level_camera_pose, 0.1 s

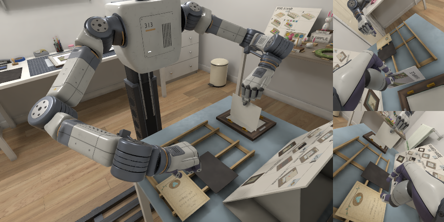R 22 447 351, 19 97 15, 80 -24 56, 18, tips 15 24 125, 16 71 125, 6 43 74, -10 40 66, -21 39 60. L 280 407 618, -7 100 -4, 77 8 64, 0, tips 16 -38 124, 18 -49 125, 7 -45 62, -10 -43 56, -22 -42 51. Base. Camera 571, -4 57 82, 100 7 0
R505612338519597515580476556018t500500500i500500500m500500500r500500500l500500500 L570602405493600496577508564000t500500500i500500500m500500500r500500500l500500500 B500500500

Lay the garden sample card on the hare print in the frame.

R513611343522596517578472555018 L575603414479597486573525563000t502488496i501508497r500501500l500500501
